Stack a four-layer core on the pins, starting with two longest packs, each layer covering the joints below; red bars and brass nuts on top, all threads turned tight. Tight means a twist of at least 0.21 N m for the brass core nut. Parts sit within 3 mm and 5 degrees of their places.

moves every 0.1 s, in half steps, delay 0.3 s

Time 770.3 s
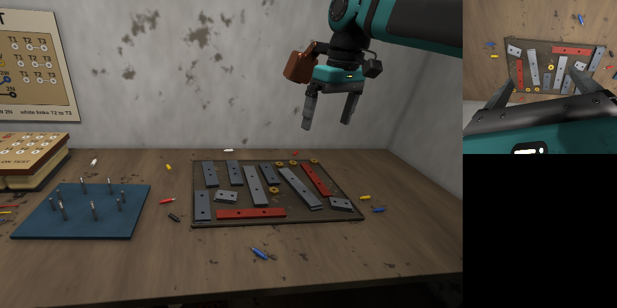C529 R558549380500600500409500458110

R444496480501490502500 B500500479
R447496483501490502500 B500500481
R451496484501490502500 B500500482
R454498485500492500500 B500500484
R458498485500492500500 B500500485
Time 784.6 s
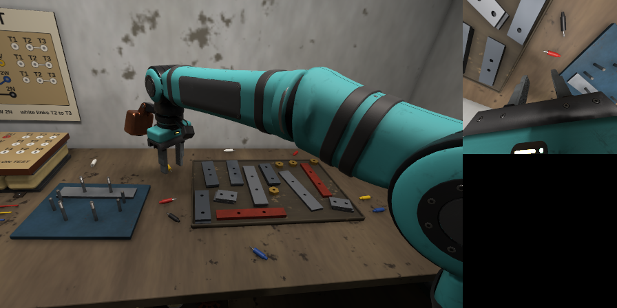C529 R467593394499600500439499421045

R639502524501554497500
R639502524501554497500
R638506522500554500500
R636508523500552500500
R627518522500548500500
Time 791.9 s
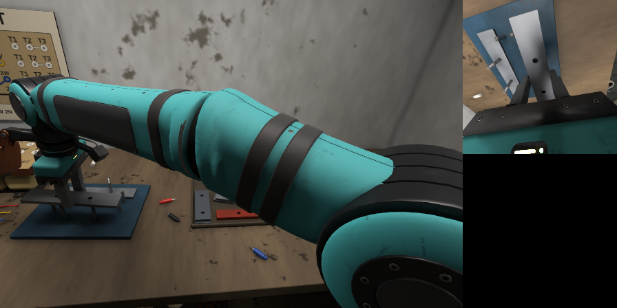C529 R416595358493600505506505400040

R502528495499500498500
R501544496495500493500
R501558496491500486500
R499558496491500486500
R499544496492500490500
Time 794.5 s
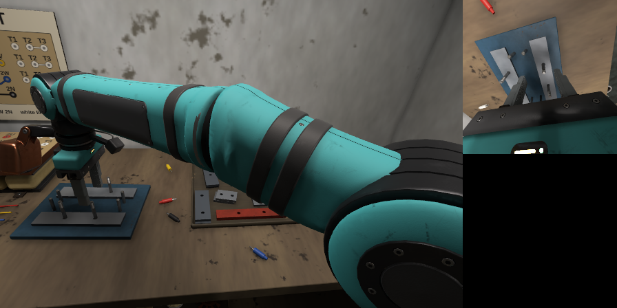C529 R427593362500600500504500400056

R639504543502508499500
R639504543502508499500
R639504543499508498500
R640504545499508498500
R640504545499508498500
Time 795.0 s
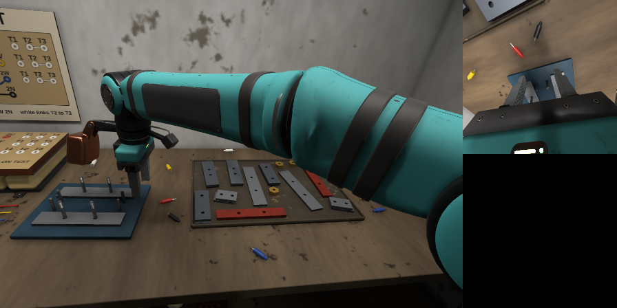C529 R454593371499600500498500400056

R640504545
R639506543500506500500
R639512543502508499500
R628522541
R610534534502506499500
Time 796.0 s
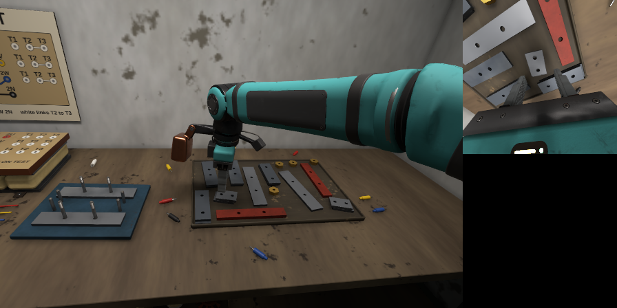C529 R502601387499600500489500401056

hold
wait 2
R501504497
R502512499
R504528499
R504538499
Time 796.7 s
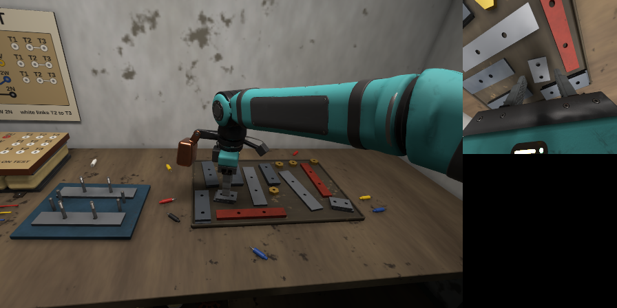C529 R504603388500600500489500401056

R503538497
R501530497502502499500
hold
hold
R502500499500500500500
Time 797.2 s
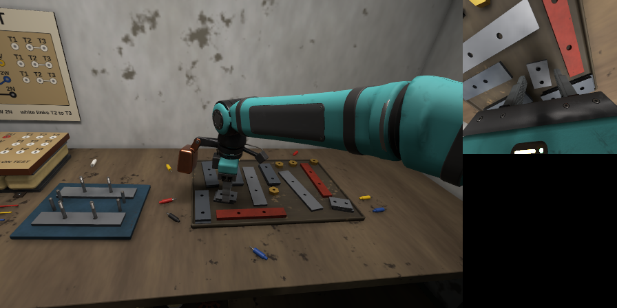C529 R505610388500600500489500401056

R502498499500500500460
R502498499500500500460
R501496497500500500460
R501496497500500500490
R501494497500500500490
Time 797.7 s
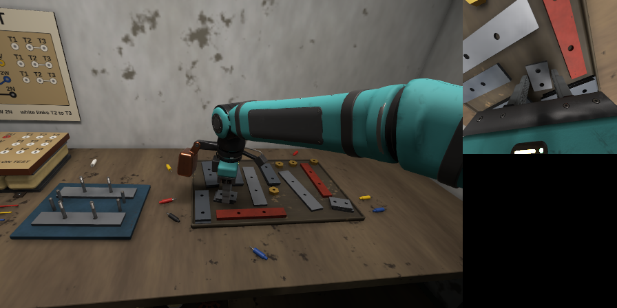C529 R505611388500600500488500401039

R501486497500500500490
R501472497
R499444498
R492418496500504500500
R468400493500512500500
R438398487500524500500
R407418483500534500500
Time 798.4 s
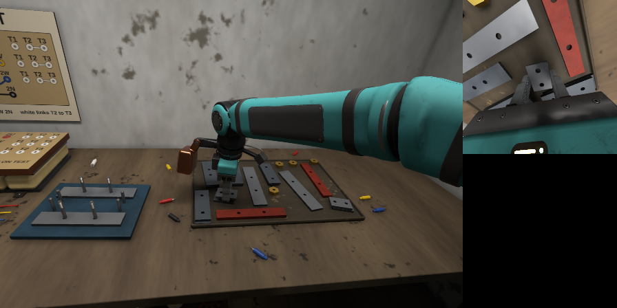C529 R504608388500600500488500401039

R384446479500544500500
R370472477501548502500
R365486475501550502500
R363494475501550502500
R365494475501550502500
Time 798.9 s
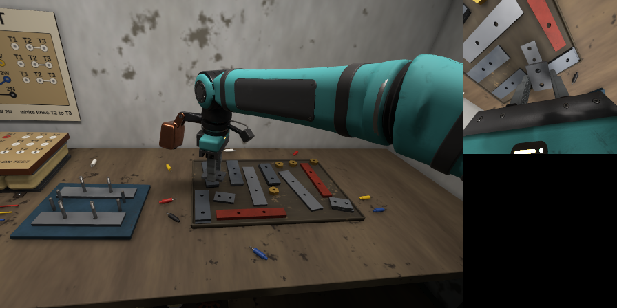C529 R492592386501600500473500404039

R363496475501550502500
R363496474501550502500
R363496474501550502500
R365498475500550500500
R365496475500550500500
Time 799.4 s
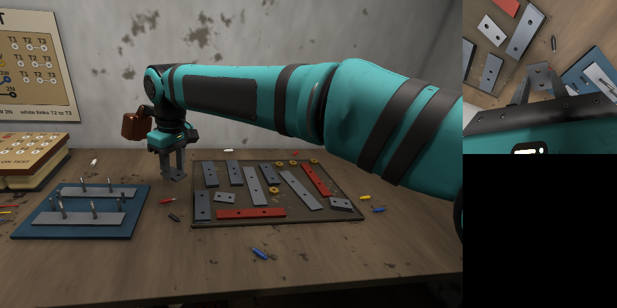C529 R466591382500600500442500418039

R363496475500550500500
R363496475501550502500
R363496475501550502500
R364496473501550502500
R365498475501552502500
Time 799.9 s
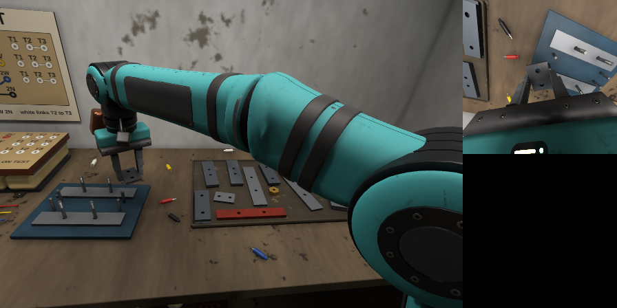C529 R439591377501600500418500442039

R364500473500550500500
R370506475500550500500
R388524479500542500500
R415542484500532500500
R449548489
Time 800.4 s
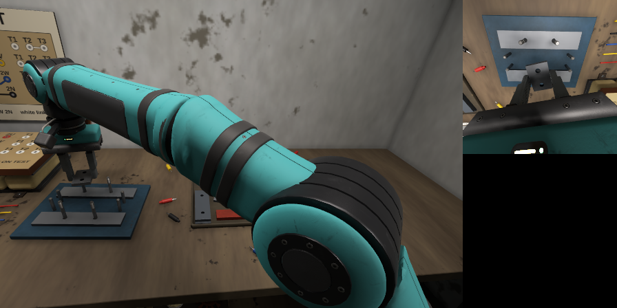C529 R412591372500600500404500474039

R478540493
R494522496501504502500
hold
R501500497
hold
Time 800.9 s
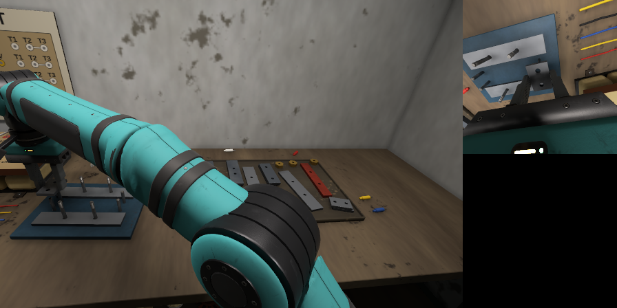C529 R396598370501600500400501494039

hold
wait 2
R501498497500498500500
R501502497
R501508497
R501518497
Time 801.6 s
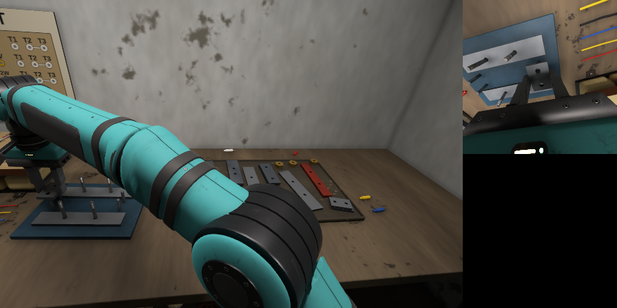C529 R396600369500600500400500495039

R501538497
R501556497
R501558497
R501544497
R501522497
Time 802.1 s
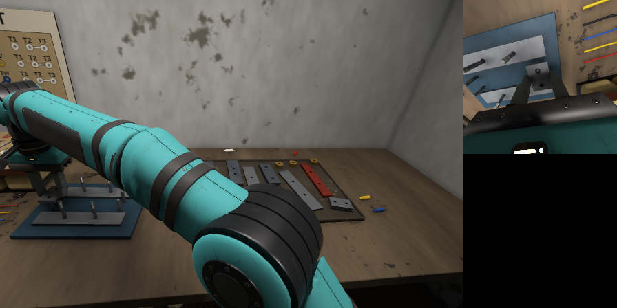C529 R396604369500600500400500494039

hold
R501500497
hold
hold
R501500497500500500517
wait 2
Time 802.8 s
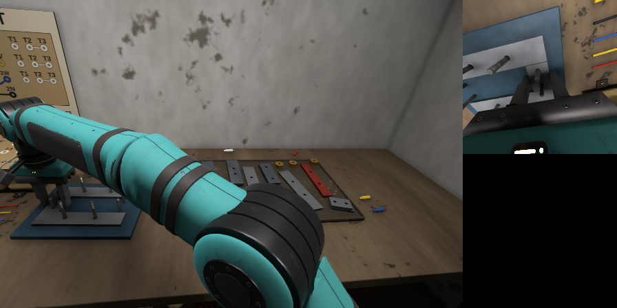C529 R396611369500600500400500494039

hold
R502488499
R502478499
R502454499
R504422499
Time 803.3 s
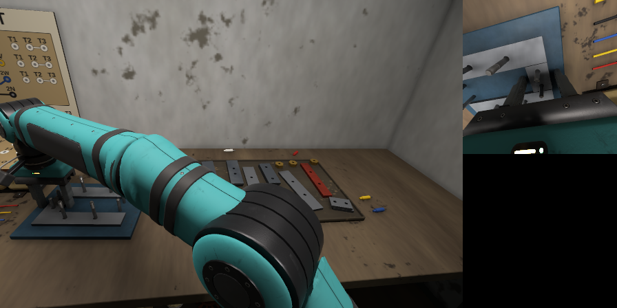C529 R396611369501600500400501494056

R524402502501492502500
R560400508500478500500
R598420513500464500500
R628448519500454500500
R642478521500450500500
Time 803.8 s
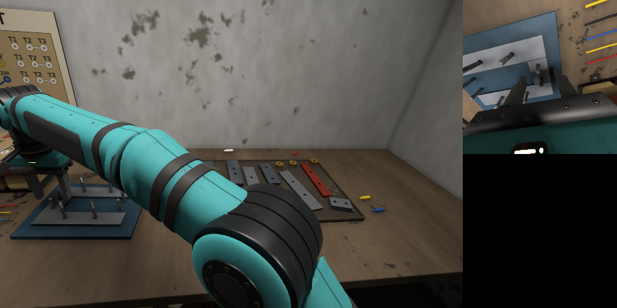C529 R396602369500600500400500493056

R648496521500448500500
R649504522500446500500
R651506522500446500500
R649506522500446500500
R649506522500446500500
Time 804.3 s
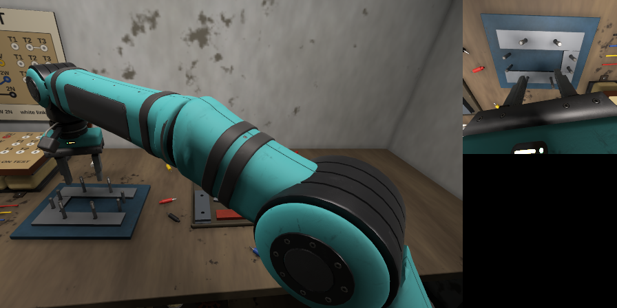C529 R418593373500600500406500466056

R649506522500446500500
R651504522500446500500
R651504522502446499500
R651504522501446497500
R649506522501446497500
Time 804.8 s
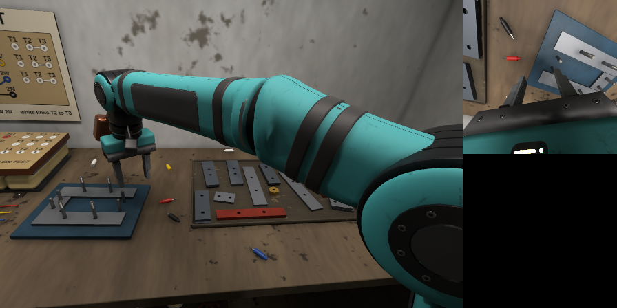C529 R447595378500600500425499434056

R649506522499446498500
R649508522500446500500
R649510522500446500500
R639520519500450500500
R623534517499456498500
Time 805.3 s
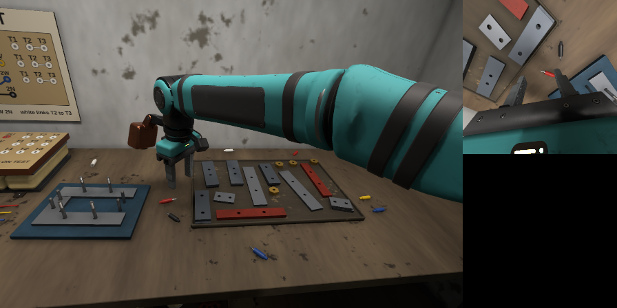C529 R475596383500600500453500412056

R592542513499468498500
R558540508502480499500
R529530502502490499500
R513518500
hold
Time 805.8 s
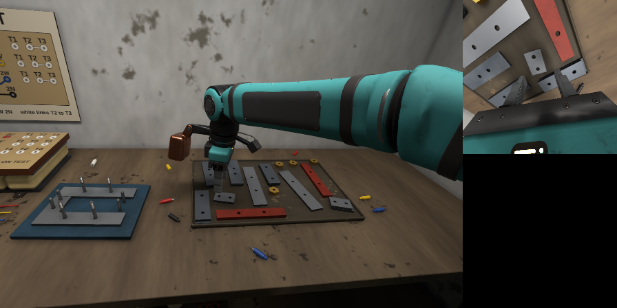C529 R501601387500600499484499401056

hold
hold
hold
R497502499
R495512498
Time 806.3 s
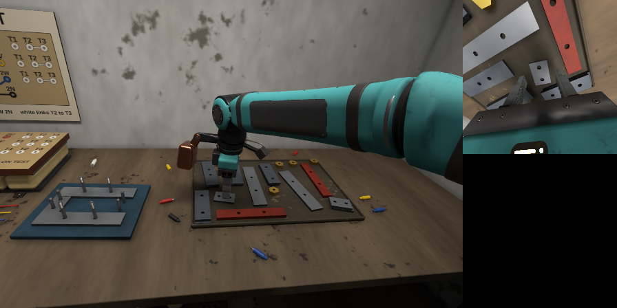C529 R505606388500600500488500401056

R493528498
R493540498500498500500
R496538499
R497528499
R500514500
hold
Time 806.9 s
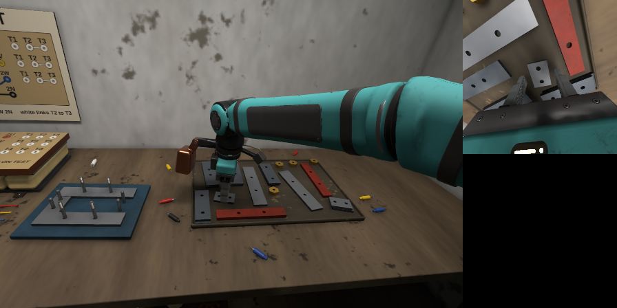C529 R503610388500600500489500401056

hold
R501498497500500500460
R501498497500500500460
R501498497500500500460
R501496497500500500490
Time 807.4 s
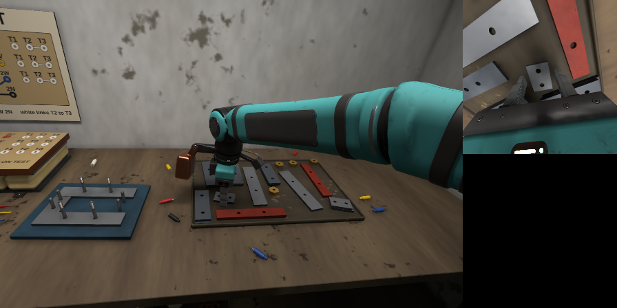C529 R503614388500600500489500401056

R501496497500500500490
R501486497500500500490
R501470497
R499438498500502500500
R494408496500506500500
R473388491500518500500
R450388486500530500500
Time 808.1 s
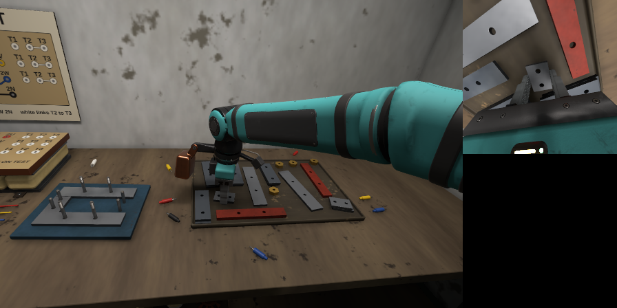C529 R503613388500600500489500401039

R429412481500542500500
R418442479500550500500
R413468477501552502500
R412484475501554502500
R410492475501554502500
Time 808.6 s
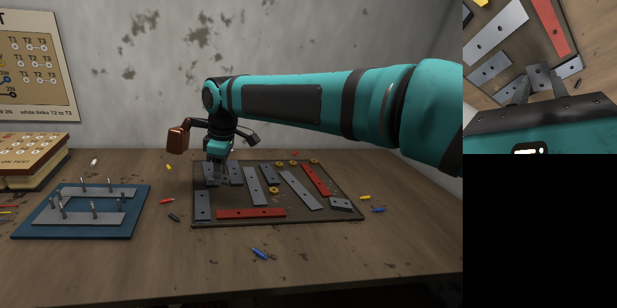C529 R497594387500600500476500403039

R410496475501554502500
R411496477500554500500
R410496475501552502500
R413496477500554500500
R410496475501554502500
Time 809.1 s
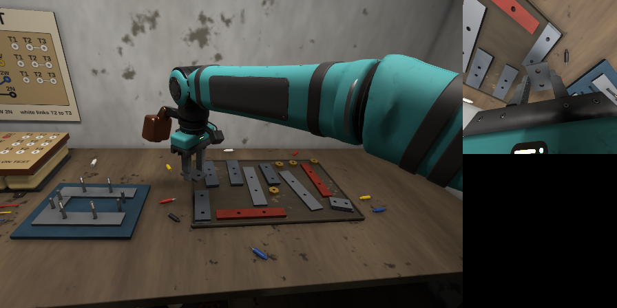C529 R480591382500600500443500418039

R413496477500554500500
R410498475501554502500
R411496477500552500500
R410496475501552502500
R411498477500552500500
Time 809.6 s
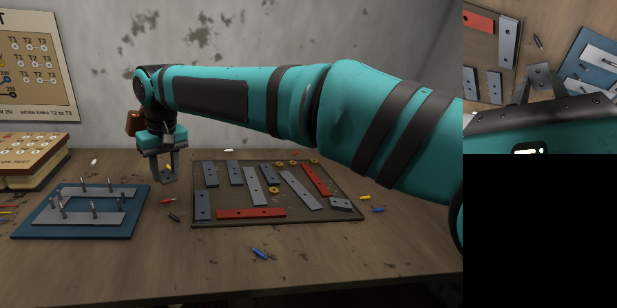C529 R462591378500600500418500443039

R413504477501552502500
R422522478500548500500
R434540482500540500500
R457546486500528500500
R478542491
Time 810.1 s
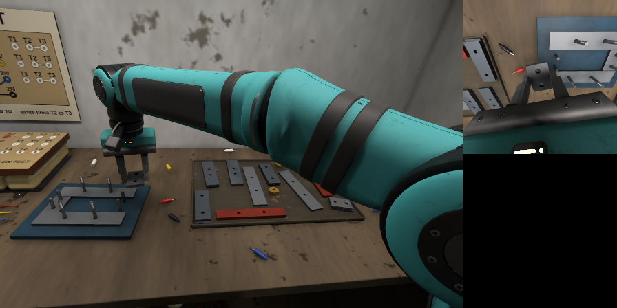C529 R444591374500600500403500476039

R494526496
hold
hold
hold
R501496497
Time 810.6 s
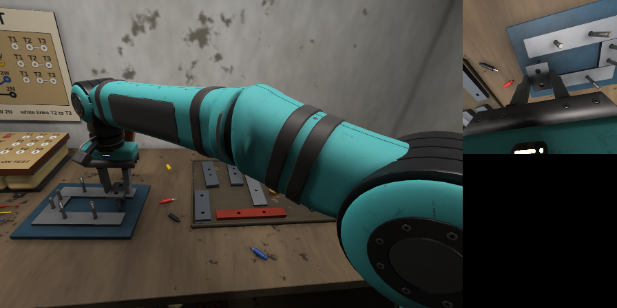C529 R436599371500600500400500494039

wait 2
R501498497
R501502497
R501510497
R501518497501500502500
R502538499
R504554499
